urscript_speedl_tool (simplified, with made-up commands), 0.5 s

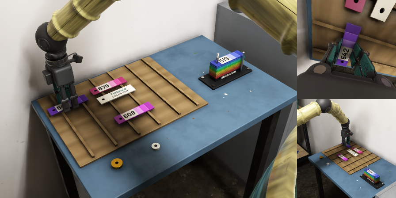R -285 686 827, 0 100 -1, 55 -1 -83, 35. Base. Camera 1500, -2 64 77, 100 3 0

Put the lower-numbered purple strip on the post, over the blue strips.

speedl(in_tool([0.025, 0.008, -0.055, 0.00, 0.00, 0.00]), a=5)
rq_move(193)
set_base([0.000, 0.000, 0.000])
